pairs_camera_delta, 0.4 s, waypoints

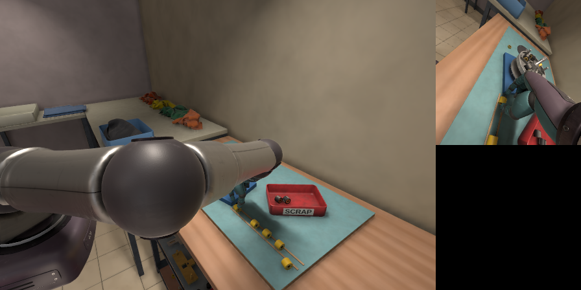R 58 176 699, 3 91 40, -44 -35 83, 13, tips 15 27 124, 15 67 126, 7 43 74, -10 40 66, -21 39 59. Base. Camera 502, -3 -91 -41

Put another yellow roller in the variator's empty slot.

position x=+1 y=+17 z=+6 rotation rx=+0.0 ry=+0.4 rz=+0.2 grip=-1 thumb thumb_x=+0 thumb_y=+1 thumb_z=+0 index index_x=+0 index_y=-1 index_z=+0 middle middle_x=+0 middle_y=+0 middle_z=+0 ring ring_x=+0 ring_y=+0 ring_z=+0 little little_x=+1 little_y=+0 little_z=-1 | base forward=+0 left=+0 turn_left=+0.0
